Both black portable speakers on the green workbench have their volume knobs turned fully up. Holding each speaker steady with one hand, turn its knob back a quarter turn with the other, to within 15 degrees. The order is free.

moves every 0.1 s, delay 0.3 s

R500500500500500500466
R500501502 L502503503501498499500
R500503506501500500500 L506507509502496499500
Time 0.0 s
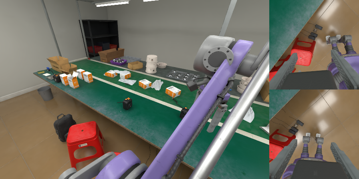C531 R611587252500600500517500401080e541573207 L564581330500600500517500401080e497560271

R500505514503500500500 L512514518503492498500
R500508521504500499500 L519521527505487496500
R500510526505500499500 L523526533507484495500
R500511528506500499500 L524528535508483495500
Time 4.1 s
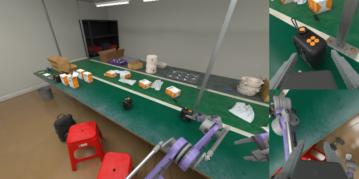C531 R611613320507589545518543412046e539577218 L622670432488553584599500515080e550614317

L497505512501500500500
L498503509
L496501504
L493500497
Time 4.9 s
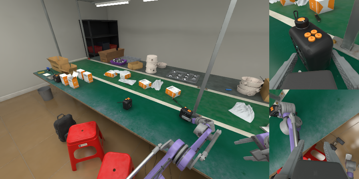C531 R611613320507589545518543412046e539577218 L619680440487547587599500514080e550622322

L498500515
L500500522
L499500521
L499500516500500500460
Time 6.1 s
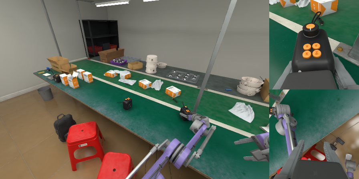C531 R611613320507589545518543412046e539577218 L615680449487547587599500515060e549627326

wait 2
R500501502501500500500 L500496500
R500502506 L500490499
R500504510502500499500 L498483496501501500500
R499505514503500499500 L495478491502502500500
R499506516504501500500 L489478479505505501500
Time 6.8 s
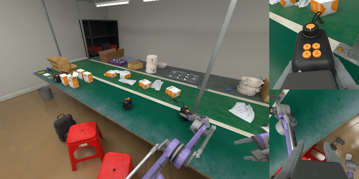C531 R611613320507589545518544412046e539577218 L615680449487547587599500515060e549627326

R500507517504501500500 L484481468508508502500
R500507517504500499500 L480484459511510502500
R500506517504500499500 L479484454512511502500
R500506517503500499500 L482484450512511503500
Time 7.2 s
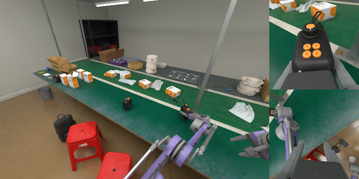C531 R611616326508587549518547414046e539578219 L613672445490544589599500511060e546613321

R500506517503500500500 L486484449513511503500
R500506518504500500500 L492484447513512503500
R500506517504500499500 L496483446513513503500
R500506517504500499500 L502483446514513502500
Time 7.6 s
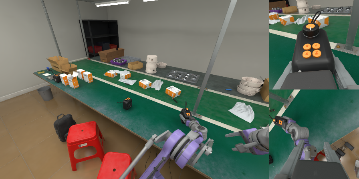C531 R611618334509584553519551416046e540580222 L605665426504528596600503495060e540591309

R500506517504500499500 L507483446514512502500
R500507516503500500500 L513484446513512502500
R500506515503500500500 L517484446513512503500
R500505514503500500500 L520485448513512503500
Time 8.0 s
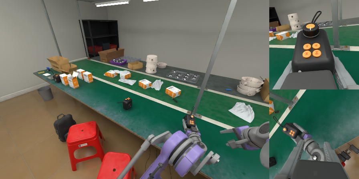C531 R611621341509581558519556419046e541582225 L602658403522509597597509477060e535582300

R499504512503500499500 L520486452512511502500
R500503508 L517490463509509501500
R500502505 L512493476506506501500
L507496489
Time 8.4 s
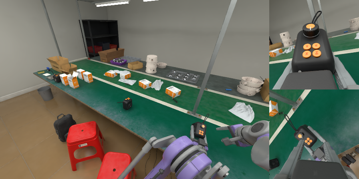C531 R611623347509579561519559421046e542585228 L607652382537494593592518465060e535579293

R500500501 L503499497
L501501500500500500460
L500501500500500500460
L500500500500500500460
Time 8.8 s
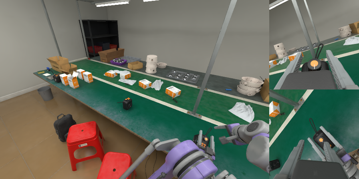C531 R611625350510577563520560423046e542586229 L613648368547484587587524457057e536579290

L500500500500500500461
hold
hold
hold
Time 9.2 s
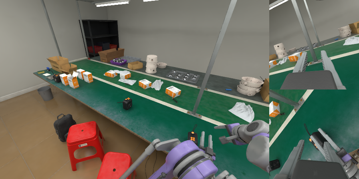C531 R611625351510577563520560423046e542586230 L613648368547484587587524457025e536580290

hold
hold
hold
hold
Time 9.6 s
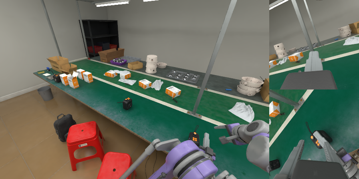C531 R611625351510577563520560423046e542586230 L613648368547484587587524457000e537580290

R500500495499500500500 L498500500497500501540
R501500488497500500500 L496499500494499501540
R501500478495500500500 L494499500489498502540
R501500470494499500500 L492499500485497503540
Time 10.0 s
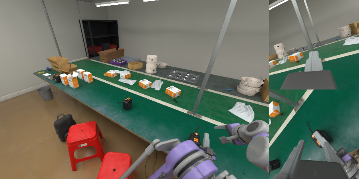C531 R611625351510577563520560423046e542586230 L613648368547484587587524457000e537580290

R501500465493499500500 L490499499483497504540
R502500464492500500500 L490500499482497504540
R502500465491500501500 L491500500482497504540
R502500465491499501500 L492501501482497504500
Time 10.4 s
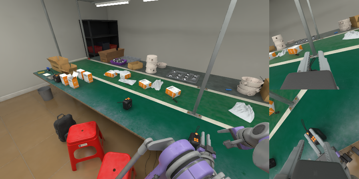C531 R611625342510581558520555419046e541582225 L611648368545499589588520456026e529573287

R502500465492499500500 L492502501481498504500
R502500467493500500500 L493502501481498504500
R501500475494500500500 L494502501482497504500
R501500484496500500500 L495504502482497504500
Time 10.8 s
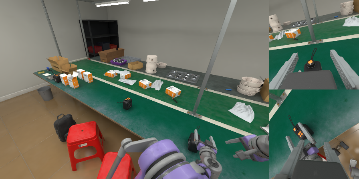C531 R612625327509587548520545413046e539577219 L607648368540525588588514456080e515566281

R501501492498500500500 L496505503482497504500
L496505503482497504500
L496505502482497504500
L497505502483497504500
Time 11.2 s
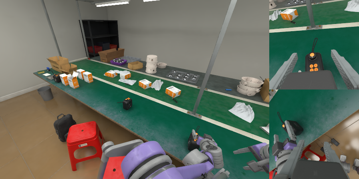C531 R613625316509591541521538410046e537574215 L604649369535550579590507456080e507563278

L499504502487498503500
L499502501491499502500
hold
L500500500499499500500
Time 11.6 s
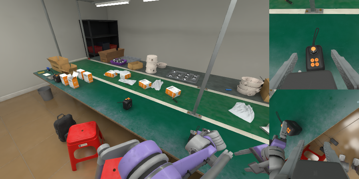C531 R613625315509591540521538410046e537574214 L603651369529569566591502458080e507563279

hold
hold
L499507501502500499500
L499516502504501498500
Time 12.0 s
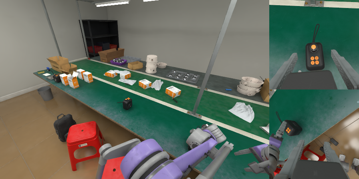C531 R613625315509591540521538410046e537574214 L602651370526577559592500460080e508563280

L500527504506501497500
L502536506509501496500
L503541507510500496500
L503541506510500496500
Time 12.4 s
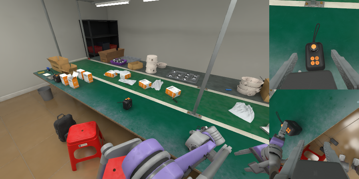C531 R613625315509591540521538410046e537574214 L602655370527574561592500460080e509563280

L503536505509500496500
L502529505507500497500
L501519503505500498500
L500511502503500499460
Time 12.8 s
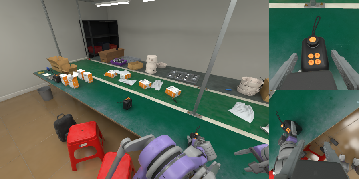C531 R613625315509591540521538410046e537574214 L603671373532563571591500459080e519568286

L500505500501500499460
L500502500500500500460
L501501500500500500460
L500500501500500500490
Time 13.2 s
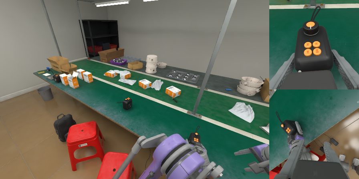C531 R613625315509591540521538410046e537574214 L604680374534556576591500459079e527573291

L500500501499500500490
L500500501500500500490
hold
hold
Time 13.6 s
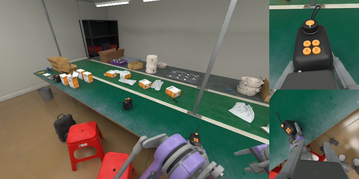C531 R613625315509591540521538410046e537574214 L604680374534556576591500459060e528574291

hold
R501502503 L500496500
R503505506 L501491499
R505509511 L503484494502501500500
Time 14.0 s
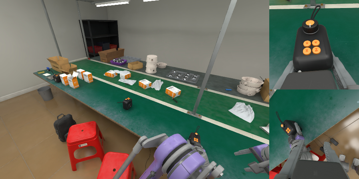C531 R613625315509591540521538410046e537574214 L604680375534556576591500459060e528574291

R507512515 L507480487504502500500
R508514517 L512481476509505499500
R509515518 L518485466513507498500
R509515518 L522489459515509498500
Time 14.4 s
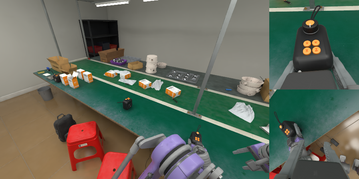C531 R614628319509591540521537410046e539576216 L605676373535555576591501458060e526572289

R508514517 L523491457516509499500
R507513515 L522492457516509499500
R506511513 L521492459515509499500
R504508510 L517494468511507499500
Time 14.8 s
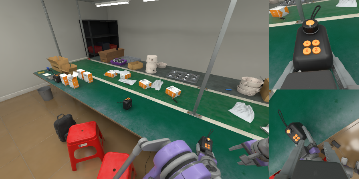C531 R618633325509591540521537410046e543582223 L611671360543541580587506451060e526571285

R503505506 L511496479507505499500
R501502503 L505497490
hold
L500499500501500500500
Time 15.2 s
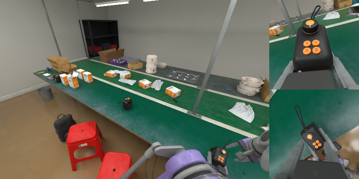C531 R620638331509591540521537410046e546589229 L621667343554523581580517442060e533575281

hold
hold
R501507503
R502515507
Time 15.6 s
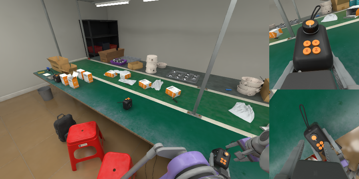C531 R621638332509591540521537410046e547589229 L621667341555521581579518442060e534576280

R503522510
R503524510
R501519508
R500510505500500501460
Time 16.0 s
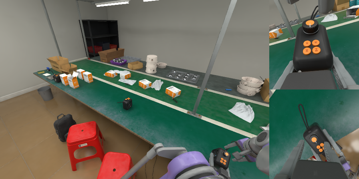C531 R621643334509591540521538410046e547591230 L621667341555521581579518442060e534576281

R500504502500500501460
R501502500500500500460
R501501500500500500461
R500500500
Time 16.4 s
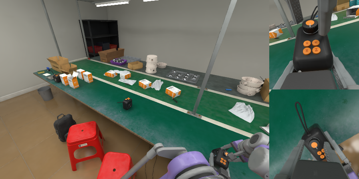C531 R622649337508591540520538410046e549594233 L621667341555521581579518442060e534576280

hold
hold
hold
hold
R500500500499489495500
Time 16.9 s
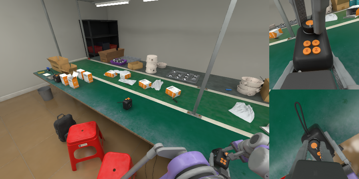C531 R622650337508591540520538410026e549595233 L621667341555521581579518442060e534576281

R500500500497476489500
R500500500496464484500
R500500500496456481500
R500500500496452479500
R500500499496451478500
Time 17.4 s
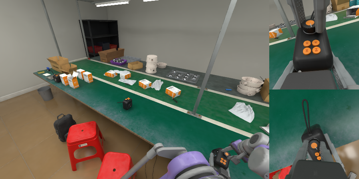C531 R622650337508591540544532416026e549595233 L621667341555521581579518442060e534576281

R500500500495451478500
R500500500495453479500
R500500500497462483500
R500500500498474488520
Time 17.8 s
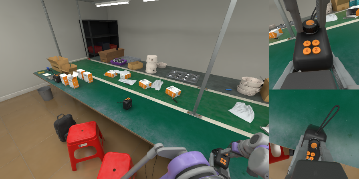C531 R622650337508591540594507466026e549595233 L621667341555521581579518442060e534576281

R501500500499486493500
R500500500499494497500
hold
R500500500
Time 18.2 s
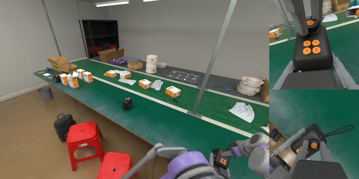C531 R622650337508591540598485515033e549595233 L621667341555521581579518442060e534576281

hold
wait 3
R499492496
R498483492 L499500501
R497470487 L494500507499498499500
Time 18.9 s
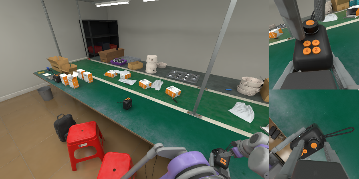C531 R622650337508592539597484518046e549595233 L621667341555521581579518442060e534576280

R496461483 L487500515498496499500
R497464485 L477501526497493499500
R497475489 L469501536496490499500
R499488495 L465502543495488499500
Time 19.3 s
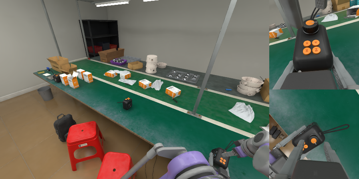C531 R621643334508592539597484518046e548592231 L620667342554521581580517442060e534576281

R500496499 L465502546494487499500
R500500500 L467502548494487498500
L470502549495487498500
L475502550495486498500
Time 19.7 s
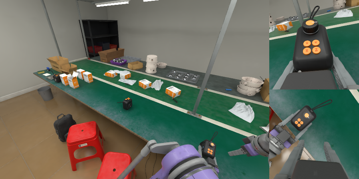C531 R620632329508592539597484518046e547589229 L609668357543526586587513453060e531574284

L480502552494486498500
L487503554493485499500
L493503554493485499500
L502502553494486498500
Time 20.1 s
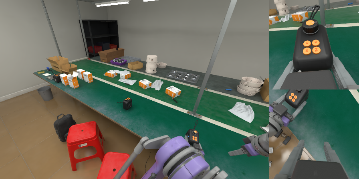C531 R620631329508592539597484518046e547589229 L596669378527532591595507470060e528574290

L509502552494486498500
L515502551495486498500
L519502549495487498500
L524502547495488498500
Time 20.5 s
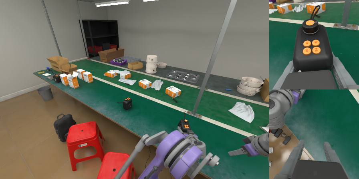C531 R620632329508592539597484517046e547589228 L592670398510541591599504488060e531578298

L527502546495488499500
L528502542495489499500
L526503538496491498500
L520506528498493499500
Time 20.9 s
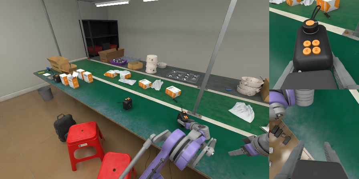C531 R620632329508592539597484517046e547589228 L600672422491549586599500510060e539591309

L514510518499496499500
L508514508500498499500
L503515503
L501510500
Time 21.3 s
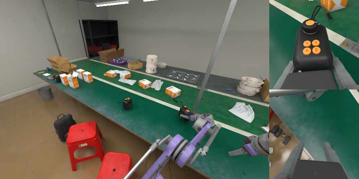C531 R620632329508592539597484517046e547589228 L611674438479555581597500525060e548615321

L500505499
L500502499
L500501500500500501520
hold
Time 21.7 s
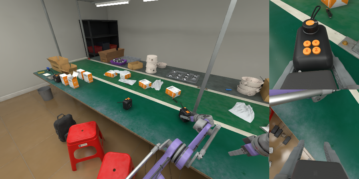C531 R620632329508592539597484517046e547589228 L613680441478556580596499527060e549624323

L500500500500500500500
hold
L500501499
L502502496500501500500
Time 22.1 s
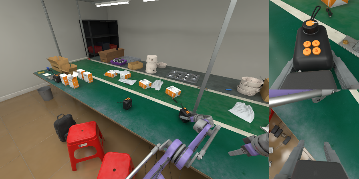C531 R620632329508592539597484518046e547589229 L613680441477556580596500527074e550625324

L505504491500503500500
L507508484500504500500
L509510480500505500500
L510509482500504500500
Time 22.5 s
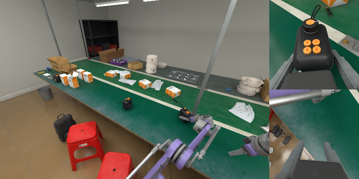C531 R620632329508592539597484518046e547589229 L613681441478556580596500527080e550624323

L510507487499504500500
L511504493499503500500
L512501498500502500500
L514501500500502500500
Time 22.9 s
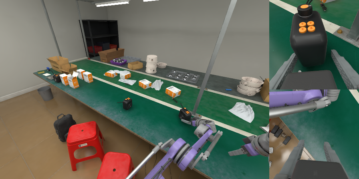C531 R620632329508592539597484518046e547589229 L617684433483555582598500520080e550618320

L513501501500502500500
L513501502500503499500
L512501502500503499500
L510501502
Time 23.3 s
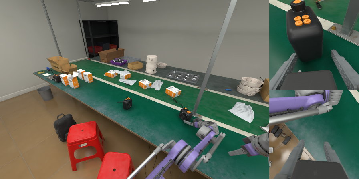C531 R620631329508592539597484517046e547589229 L621685431486556582599500517080e552620319

L506500502500501500500
L503500501
L501500501500501500500
hold
